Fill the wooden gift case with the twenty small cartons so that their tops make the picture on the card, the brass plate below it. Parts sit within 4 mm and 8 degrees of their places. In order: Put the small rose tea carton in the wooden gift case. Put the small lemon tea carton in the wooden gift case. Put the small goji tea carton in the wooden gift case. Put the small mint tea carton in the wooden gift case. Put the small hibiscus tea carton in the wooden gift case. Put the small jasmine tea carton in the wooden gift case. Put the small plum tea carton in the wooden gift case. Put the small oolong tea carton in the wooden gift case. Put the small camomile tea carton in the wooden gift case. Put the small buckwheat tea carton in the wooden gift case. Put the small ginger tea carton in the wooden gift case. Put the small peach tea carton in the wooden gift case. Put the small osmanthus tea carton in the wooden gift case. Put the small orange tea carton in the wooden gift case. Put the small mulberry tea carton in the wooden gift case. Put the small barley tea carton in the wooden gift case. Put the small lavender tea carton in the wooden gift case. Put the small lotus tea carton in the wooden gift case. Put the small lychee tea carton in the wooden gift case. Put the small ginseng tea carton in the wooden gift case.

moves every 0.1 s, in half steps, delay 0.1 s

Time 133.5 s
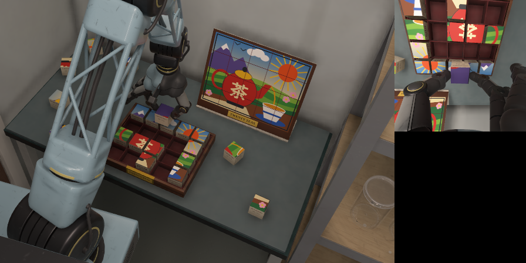C552 R487777483497600502409496540040t500467676i530613666m500530678r470613666e482613416

R391506500
R414510500e452498519
R452514499e471504519
R483518500e493508515
R500514500e506508509
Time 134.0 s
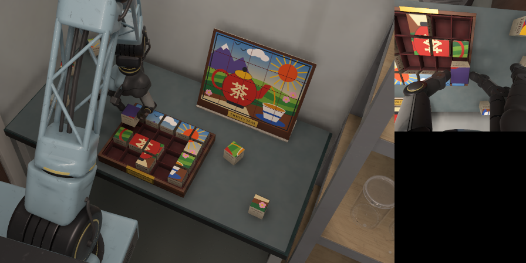C552 R465779483497600502408496540040t500467676i530613666m500530678r470614666e468611420

Re506504506
R500502500
R500502500500502500500
hold
hold
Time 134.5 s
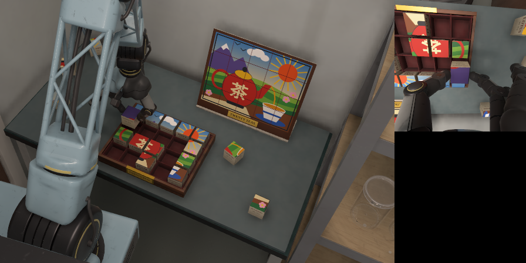C552 R465781483496600502409496541040t500467676i530613666m500530678r470613666e469612422

R501516499
R501532499500502500500
R500542500
R500538500
R501532499
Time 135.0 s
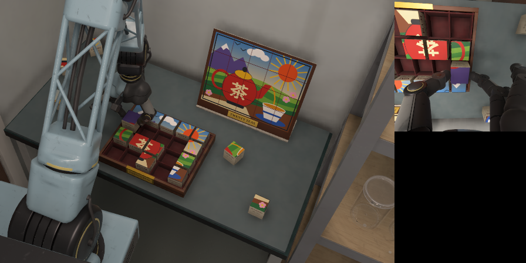C552 R465787483496600501409496542040t500467676i530613666m500530678r470613666e470615426

R501522501
hold
R500502500
hold
hold
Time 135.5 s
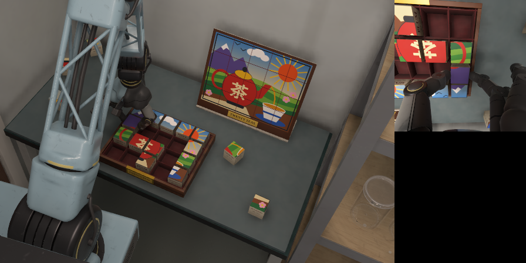C552 R465791483496600502409496542040t500467676i530613666m500530678r470613666e470618430

R500502500t500502500m500497499
Rt500501500m500499500
R500504500t500499500m500501500
hold
R500504500t500499500m500501500
R500500500t500499500m500501500
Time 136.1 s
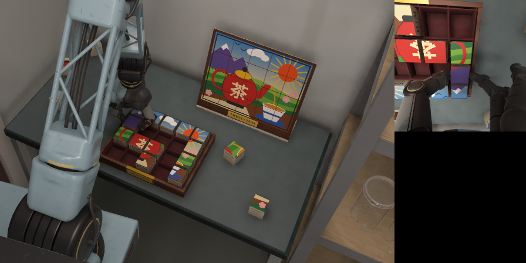C552 R465792483496600502409496542042t500466676i530613666m500532678r470613666e470619430

R500482500t500497500m500503500
R499464504t500493500i500504497m500507500r500504497
R495460527501500499500i500507495r500507494
R492468555506500497500i500508494r500508493
R489478589510498496500i500507495r500507494
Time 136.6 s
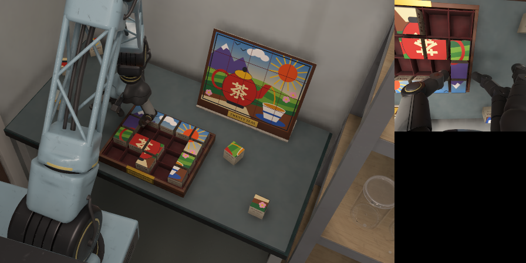C552 R465786485496600502409496542053t500461676i530616663m500538678r470617664e469616427

R486482606511496494500i500505496r500505496
R483490620511496495500
R483496628514496495500
R483500631516496493500i500503497
R483502631516496493500
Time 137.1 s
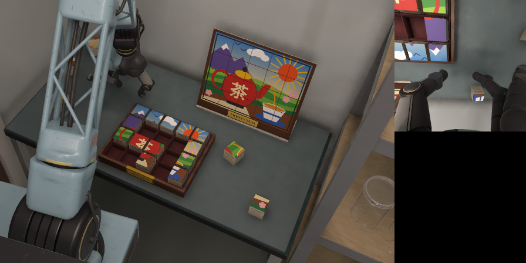C552 R462783509500600510408496539057t500459676i530622659m500539678r470624657e464621435

R481508624516496493500
R484512616516498496500
R487514596513498496500
R490514576511498497500
R495518544509498497500
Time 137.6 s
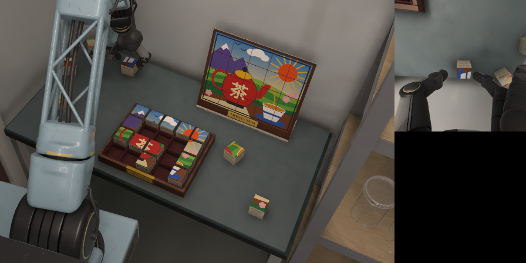C552 R457785543504597522407496536057t500459676i530622659m500539678r470624657e458633448

R500518514
R503512500
R500508497
R500504500
hold
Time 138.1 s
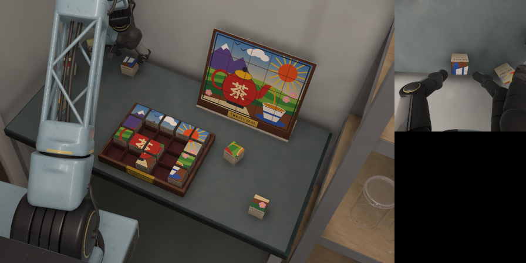C552 R456788549505597525407496535057t500459676i530622659m500539678r470624657e456637451

hold
hold
R500514497t500503500i500502498m500496500
R500526497500498500500t500505500m500495500
R501530499m500494500
R501522501t500505500i500503497m500494500
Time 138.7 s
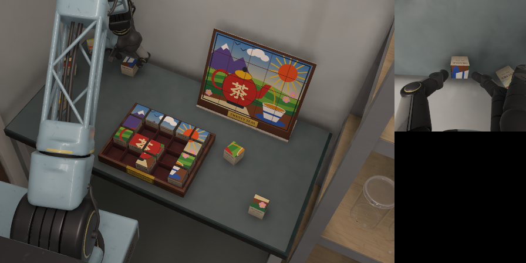C552 R456792548505597525406496535051t500462676i530621660m500536678r470624657e456638453

R500514500t500505500m500494500
R499508499t500505500m500494500
Rt500505500m500494500
R500496500t500502500i500503497m500496499r500499501
R500474500t500502499i500501499r500495504
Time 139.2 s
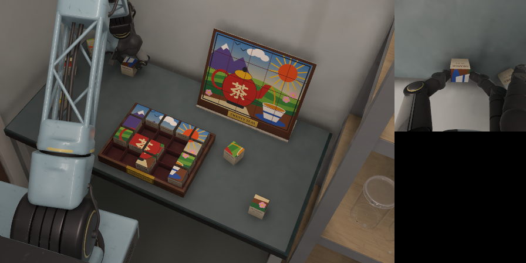C552 R456794548505596526406496535040t500466676i530621661m500530679r470624657e456640454

R501450496500502500500i500499500r500494505
R509438469500510500500i500499500r500493505
R518446441500522500500r500494505
R527458410499534501500
R533466393499542501500
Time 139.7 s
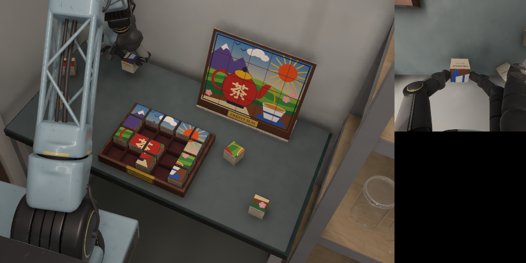C552 R459783540508596525410495544041t500466676i530614666m500530678r470616664e455631447

R537472380499550499500i500504496r500498502
R537478375499556499500
R537484372497562500500r500501499e436458445
R541490370497564500500r500503497
R540494372497566500500
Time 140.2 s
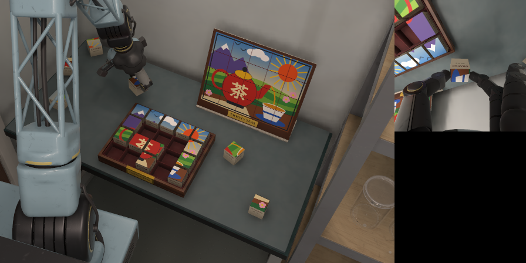C552 R469777509517597519441495580041t500466676i530612667m500530678r470614666e443617431

R538494370497568500500
R540496372496568499500
R541500370496566499500
R540502372497564497500
R543504372499560499500
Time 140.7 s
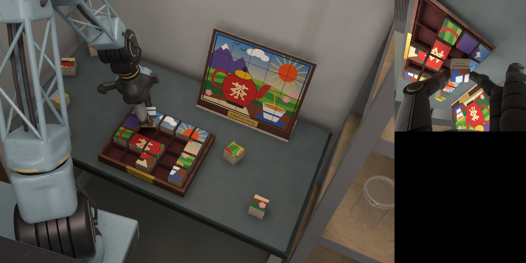C552 R479776476525597506495495600041t500466676i530612667m500530678r470612667e433610421

R541506376497554500500
R538508385497548500500
R532512401496540499500
R525514423496530499500
R515516455497518500500
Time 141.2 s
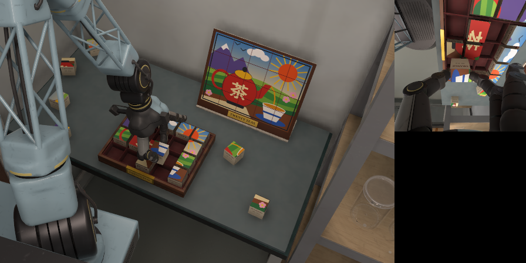C552 R488778447525597494537496593041t500466676i530612667m500530678r470612667e433607416

R507518482
R500514497499500499500
R500508500
hold
hold
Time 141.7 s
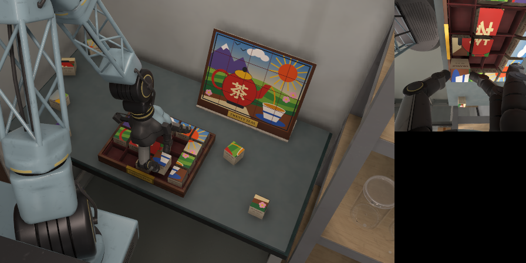C552 R490781443525597492541497591041t500466676i530612667m500530678r470612667e433609419

R501500501
hold
R500502500
R501516501
R501530501
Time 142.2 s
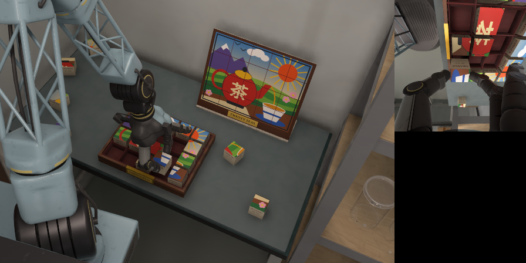C552 R490781443525597492541497591041t500466676i530612667m500530678r470612667e433609419

R501540501
R501538501
R500530500
R500520500
R499510499
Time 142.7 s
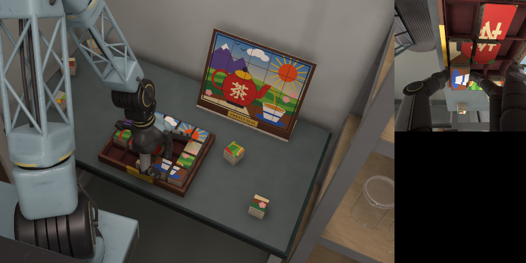C552 R490790444525596492541497591041t500466676i530612667m500530678r470612667e436615428

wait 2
R500500500t500502500i500505496m500497499r500505496
R500502500t500501500i500502499m500499500r500502499
R500504500t500499500i500501500m500501500r500501500
R500504500
R500504500t500499500m500501500
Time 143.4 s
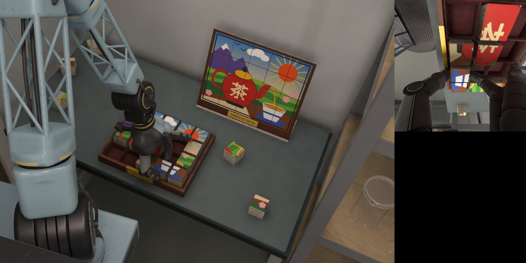C552 R490791444525597492541497591042t500465676i530613667m500530679r470613667e436616430

R500500500t500498500m500501500
R500482500t500497500m500503500
R504464499500498500500t500493500i500505497m500508500r500505496
R524460490501484501500t500494500i500508494r500508494
R545468484501472504500t500497500i500508494r500506495
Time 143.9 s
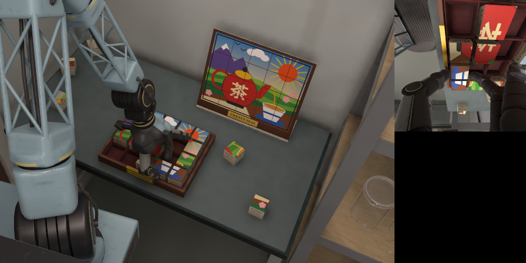C552 R490788444525597493541497591049t500462676i530613667m500534679r470612668e436614427

R554478484503470506500t500499500i500508493r500505496
R548486487504472504500i500505495r500505496e566480467
R540492486503474503500i500505496e558486474
R540494486501474504500r500505496e558488474
R543494486501476504500r500505495e561488468
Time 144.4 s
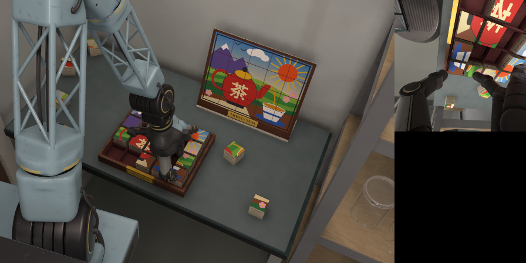C552 R501783441523597500519495598057t500459676i530619662m500539679r470618663e451607417

R540494486503478503500i500504496r500505496e561490468
R536496488501478504500r500505496e560492470
R533498488501480504500i500503497e557494470
R534500489501480504500i500503497r500503497
R533498488500480503500
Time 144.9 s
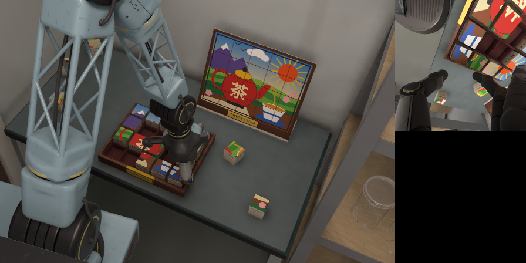C552 R511782437518598506497495600057t500459676i530621660m500539679r470624658e467605410

R533498488500480503500
R533498488501480504500
R537498486501478504500i500503497e556500460
R538498485501476504500e553502463
R537500486500476506500
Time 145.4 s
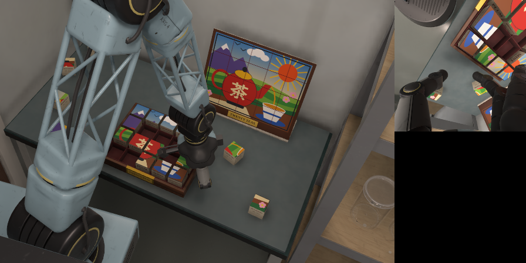C552 R520782434514599509479494597057t500459676i530620661m500539679r470625657e480605401

R537500486500478506500i500503497
R538500485500478503500
R538500485500478503500i500503497e540506467
R536500485501476504500i500503497e539508471
R550502482500470506500i500506494e547512468
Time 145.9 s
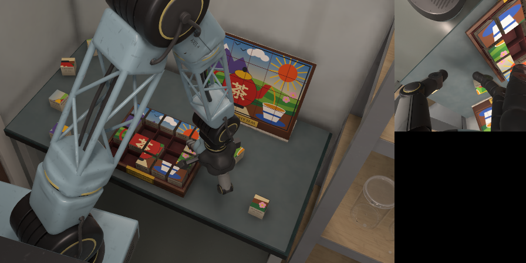C552 R529782431508599511459493591057t500459676i530618663m500539679r470625657e493606392

R564504474498460507500e556516468
R577506470497452508500e561522468
R584506469496448507500e566528467
R590510466494442508500e571534467
R585512467493444507500e568536473
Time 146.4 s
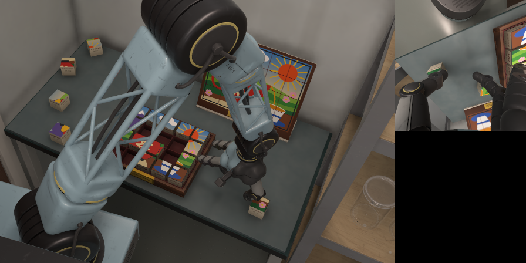C552 R545783424497599510430491570057t500459676i530619662m500539679r470625657e507610384

R573516471494454506500e558534482
R546516481497470503500
R518518493
R503516500499498499500
R499510501
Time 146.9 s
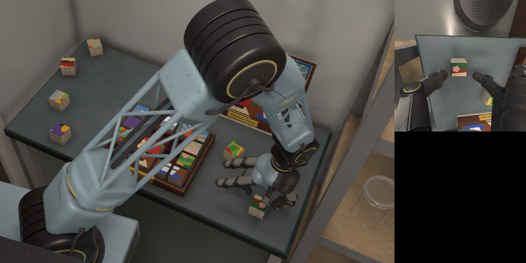C552 R560786418490599505410489543057t500459676i530619662m500539679r470625657e520618379

hold
R500500500
hold
hold
R500502500m500499499
